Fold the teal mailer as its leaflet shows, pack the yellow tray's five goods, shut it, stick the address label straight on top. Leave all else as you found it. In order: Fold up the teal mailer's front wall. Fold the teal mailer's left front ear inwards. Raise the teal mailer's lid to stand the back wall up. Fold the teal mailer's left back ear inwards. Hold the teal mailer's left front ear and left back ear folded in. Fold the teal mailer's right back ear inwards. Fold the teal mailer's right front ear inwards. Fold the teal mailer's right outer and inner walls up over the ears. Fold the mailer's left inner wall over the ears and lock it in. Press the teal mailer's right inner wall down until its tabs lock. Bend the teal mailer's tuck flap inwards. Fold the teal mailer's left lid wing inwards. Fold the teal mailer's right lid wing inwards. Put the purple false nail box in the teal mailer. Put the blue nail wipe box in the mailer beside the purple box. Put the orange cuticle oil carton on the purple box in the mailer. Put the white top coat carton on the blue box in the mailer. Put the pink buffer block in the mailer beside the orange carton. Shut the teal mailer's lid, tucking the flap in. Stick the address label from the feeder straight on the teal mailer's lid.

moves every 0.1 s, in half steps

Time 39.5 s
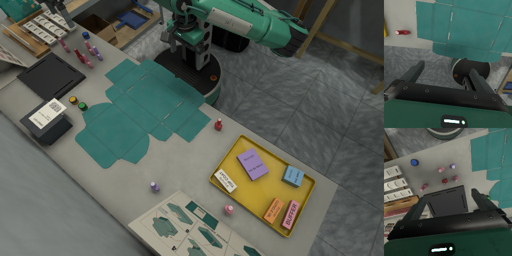C563 R375637434500600501574501433110e338619511 L493639385501600501426500567110e576624394

R500498502 L500498502
B500503500
B499511500
B497522500
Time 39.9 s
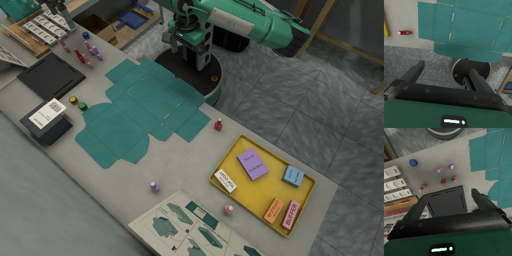C563 R377637432500600501574500433110e340619509 L495639383501600501426500567110e578624393

R506498500 B496534500
B495543500
B494550500
B494557500
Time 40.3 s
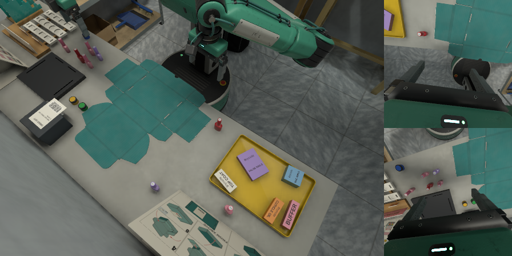C563 R394637420500600501574501433110e355619499 L512639371501600501426500567110e593624383

L502498502 B494561500
B493564500
B492565500
B493563500
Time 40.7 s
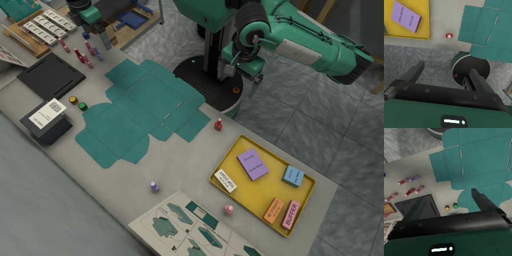C563 R417637403500600501574501433110e378619482 L535640354500600501426500567110e615624366

B494559500
B494554500
B495546500
B496537500
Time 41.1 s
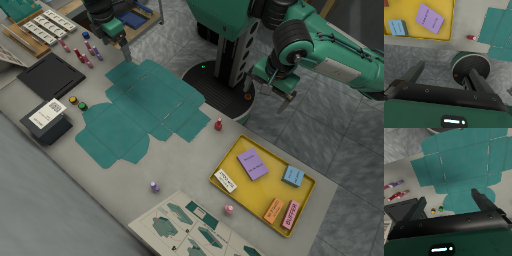C563 R436636390500600501574501433110e397620468 L553639341500600501426500567110e634624352

B497527500
B498516501
hold
hold
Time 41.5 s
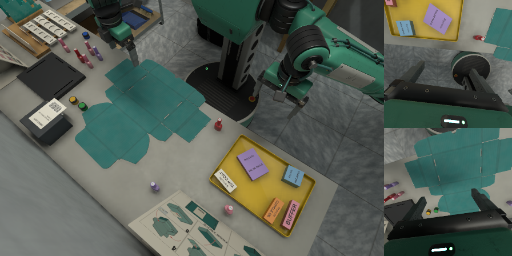C563 R440637387500600501574501433110e404620464 L558639338500600501426500567110e641624347

hold
hold
hold
hold
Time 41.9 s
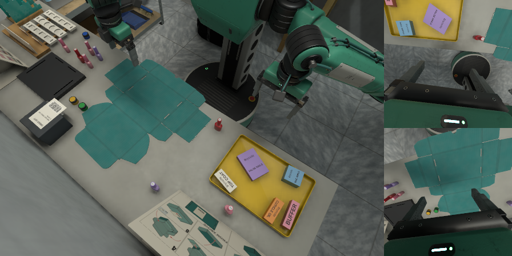C563 R440637387500600501574501433110e404619463 L558639338500600501426500567110e641624347

hold
R496512496498522500500e498482506 L474504526498514500500
R492524486498546500500e496464514 L445512551498528500500
R486536478496566500500e498450514 L417520573496540500500e425500455
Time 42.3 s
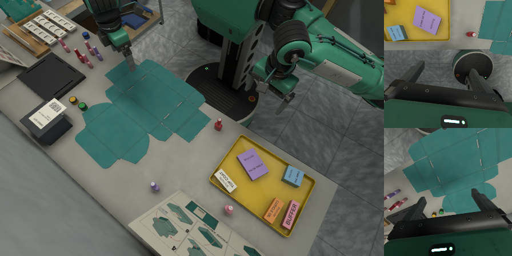C563 R439641384500600500556500417110e403615465 L550642345500600500436501577110e636625344

R484544472496578500500e502446512 L401524586494550500500e407482449
R482546470496584498500e504470502 L394524594494554500500e393466452
R482548470494588498500 L392526596496554500500e375464456
R482550470494588500500 L390526596496556500500e363460464
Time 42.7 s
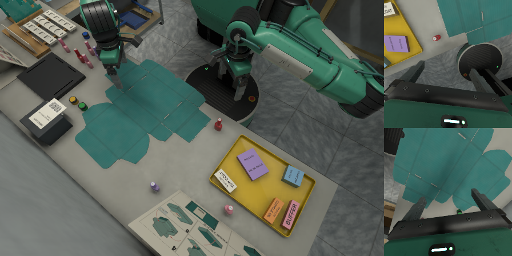C563 R435652377499600498494498400110e404609466 L526648365500600495473504596110e612619333

R482550470494586500500 L390526596496556502500e352470474
R484550472496580500500 L392526596496554502500e342490484
R486554476496572500500 L392526598496556500500e332496497
R490576484496548500500 L390526598496556500500
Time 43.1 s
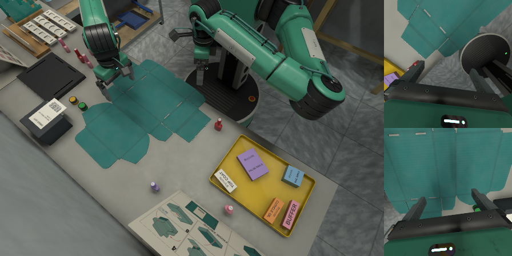C563 R432664371497600496441495420110e405614462 L503654386498600492515508599110e577614330

R496594494498526500500 L388526598496556502500
R498580500 L388528598496554502500
R500550502 L392528594496552502500
R502522502 L409534583496548502500
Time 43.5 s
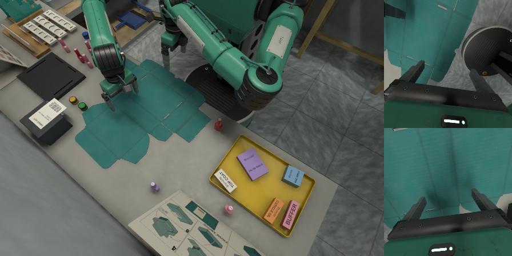C563 R431680370497600496435495424110e405622461 L479661407495599491553511584110e542616338

L427542565498538502500
L455564539500522502500e452532527
L480580518500510502500
L492568504500504502500
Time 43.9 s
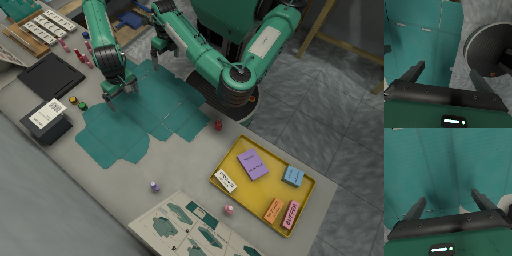C563 R431680370497600496435495424110e405623462 L470675414493599491565511575110e529622345

L498546500
L502522500
L502506502
hold
hold
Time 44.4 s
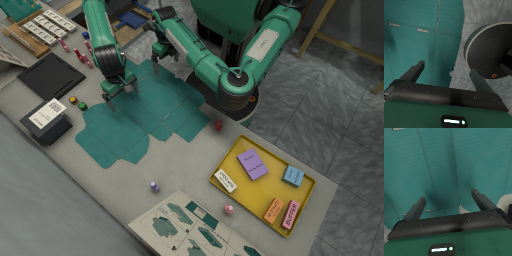C563 R431680370497600496435495424110e405623462 L470680414493599491565512575110e529626345

hold
L502498500
hold
R504496502 L504496500
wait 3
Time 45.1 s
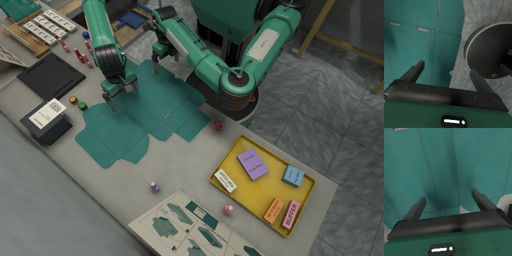C563 R432680370497600496435495424110e405623462 L470680414492599491565512575110e530626345

R498524492
R498546486
R500544490
R498528496
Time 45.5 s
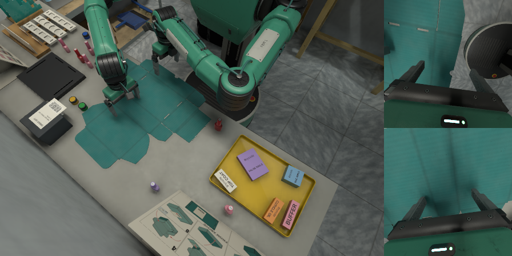C563 R431687368497600496435495424110e406627460 L470680414493599491565512575110e530626345

R500520500
R504518504
R516512516
R526512530
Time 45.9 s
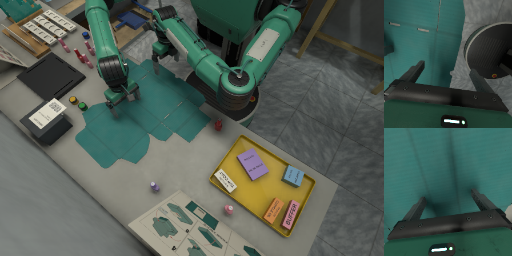C563 R432690369497600496435496424109e406628460 L470680414492599491565512575110e530626345

R527512532
R526512528
R518512518
R508512508
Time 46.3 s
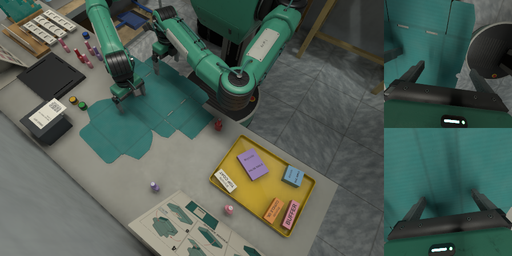C563 R436690374498600497435496424109e404628463 L470680414493599491565512575110e530626345

hold
hold
R504514504 L500528494496502504500
R504516504 L496556488494504506500
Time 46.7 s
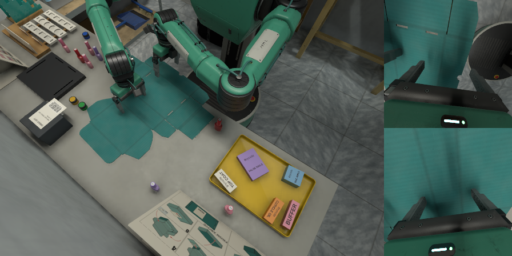C563 R436690374498600497435496424109e404628463 L470684413491599489566514574110e530627344

L494556488496504504500
L492540490
L490520490
L490500488
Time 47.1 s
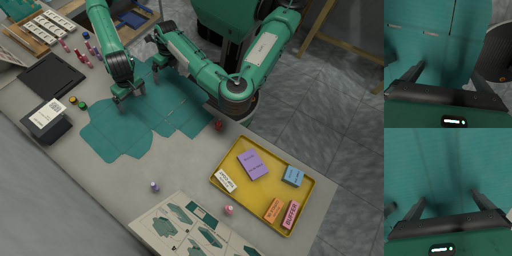C563 R436690374498600497435497424109e404628463 L468692411490599488567515573110e531632344

L492482490498500502500
L492470490494500506500
L488458488488500512500
L486450484482498518500
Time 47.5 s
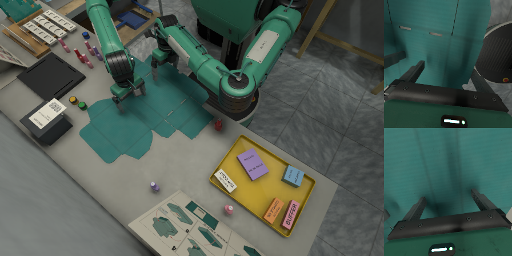C563 R436690374498600497435496424109e404628463 L468685410485597483566522572110e530629344

R504518504 L484448482478498522500
L484450482474500524500
L480452478472500526500
L476456474472498526500e492456508
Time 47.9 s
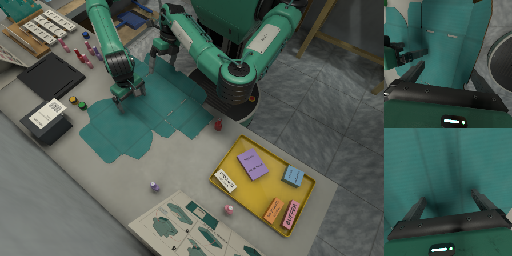C563 R436690374498600497435497424109e404628463 L464675406470589466560545565110e529620345

L469476463478498520500e498470504
L463502459486500514486e506492496
L471526468490500510500
L486536480492500508460
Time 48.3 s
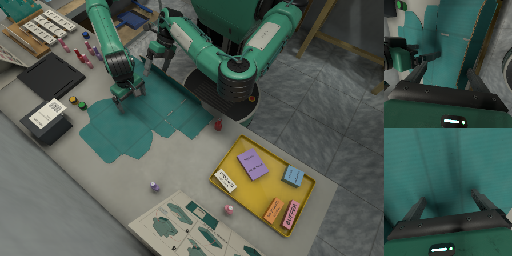C563 R436690374498600497435497424109e404628463 L458676400462583458556556561086e528617346

L510504494500500500460
L530464500510500492460
L552450501512498484460
L568460495512498480464
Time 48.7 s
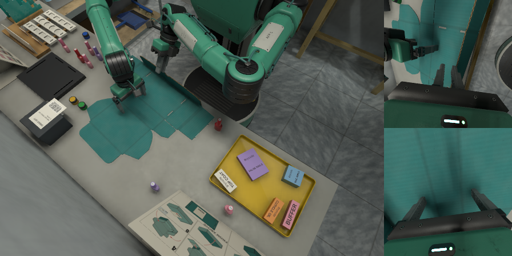C563 R437690375498600498436497424109e404628463 L466671400470588464560547565006e533615343

L592476485510496476500
L614488476508494470500
L626494472509494468500e578476469
L626496472507494468500e584454473
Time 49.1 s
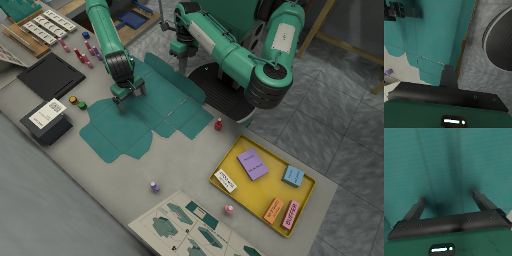C563 R437690374498600498436497424110e404628463 L491668395490595470565529570000e547612337

L618494474506494470500e582466477
L602494478506494472500e572488481
L576496483504496478500e552498487
L548498491502498486500e534486495
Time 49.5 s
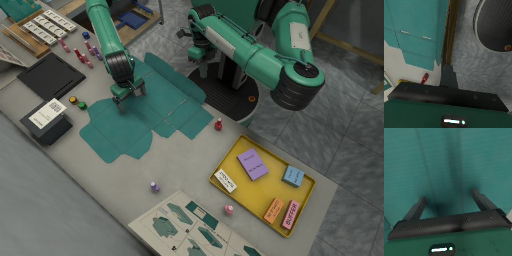C563 R437690374498600498436497424110e404628463 L510668390507596473567515573000e562607333

L524498496e520482498
hold
hold
L500498502
hold
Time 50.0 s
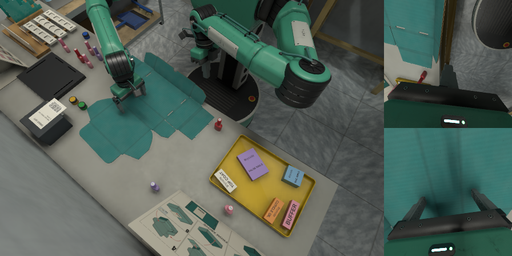C563 R437690374498600498436497424109e404628463 L512668390509596474567514573000e565605333

hold
hold
L498500502
hold
hold
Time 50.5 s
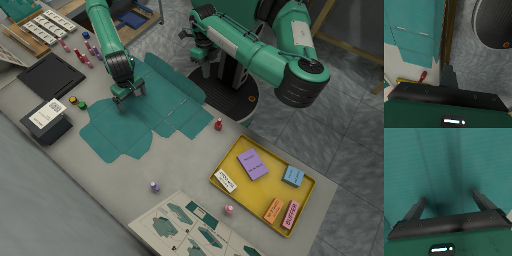C563 R437690374498600498436497424109e404628463 L512668390509596474567514573000e564605333

hold
L500530494496500504500
L498562488492500508500
L496576488490502510500
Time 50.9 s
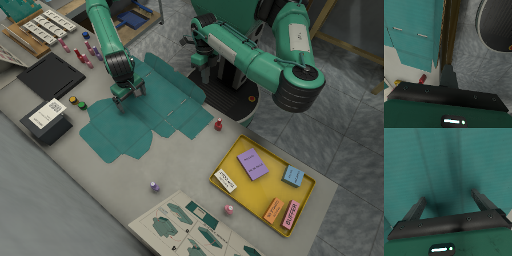C563 R437690374498600498436497424110e404628463 L511677388506595470566519572000e564609332

L494572484490502510500
L491546468496502510500
L483514450502504512500
L465484443506504514500
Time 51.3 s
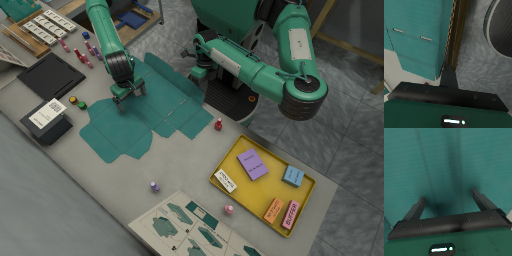C563 R437690375498600498436497424109e404628463 L508685380497595468566526570000e569616330

L445466449508504516500e548486495
L426464479510506518500e512486498
L418470513510506520500e470494506
L427488545506506516500
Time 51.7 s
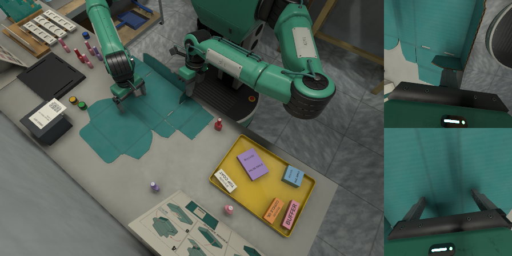C563 R437690374498600498436497423110e404628463 L492678378483595475565530570000e572614330

L449506565504504512500
L475518570502502510500
L495520558
L481504534504500498500
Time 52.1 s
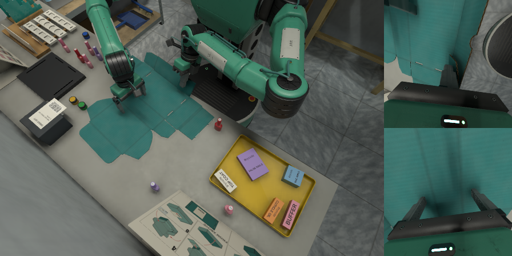C563 R437690374498600498436497423109e404628463 L487682391478595477565532569000e558617332

L462484513508500494500
L462480503506500494500
R502510500494502504500 L468488503506500494540
R500486500494504504500 L458504511510500490540
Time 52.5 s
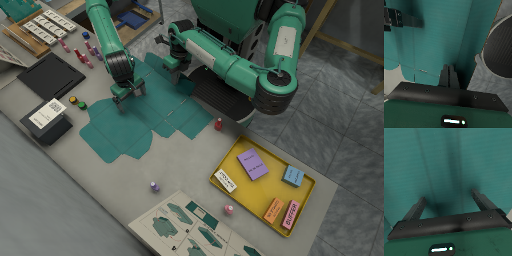C563 R437690375498600497435497424110e404628463 L478679392484597482566524571013e552616334

R496462498496508502500 L442520519514500486540
R474452492498514500500 L432528525518500484540e434524527
R450464485500518498500 L430530527520500482524
R422484477504522496500 L440534523516500484500
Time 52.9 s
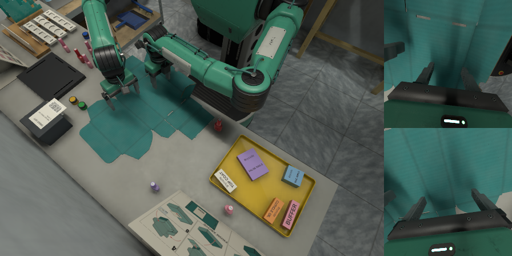C563 R429682372499600498427497432110e404624463 L463685397497600496568505573066e538621340

R402498470506526494500 L454536517512500490500
R400502468506528494500 L476536510506500496500
R414502473504526494500 L496530502
R438500479502518496500 L502518500
